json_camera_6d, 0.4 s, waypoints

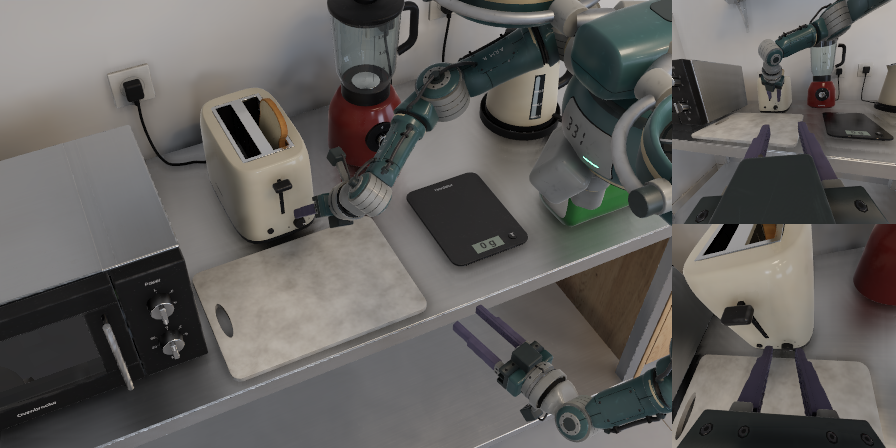R -51 -23 1520, -47 11 88, 87 -13 48, 32. L 222 159 1310, -61 -56 55, 79 -49 38, 40. Camera 1185, -3 -68 -73
{"right": {"position": [-0.051, -0.023, 1.520], "rotation": [-0.167, -0.985, 0.034, 0.868, -0.130, 0.479], "gripper": 0.032}, "left": {"position": [0.222, 0.159, 1.310], "rotation": [-0.056, -0.667, -0.743, 0.788, -0.486, 0.377], "gripper": 0.040}}

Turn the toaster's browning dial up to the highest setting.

{"right": {"position": [-0.050, -0.006, 1.539], "rotation": [-0.167, -0.985, 0.034, 0.868, -0.131, 0.479], "gripper": 0.032}, "left": {"position": [0.223, 0.177, 1.330], "rotation": [-0.056, -0.667, -0.743, 0.788, -0.486, 0.377], "gripper": 0.040}}
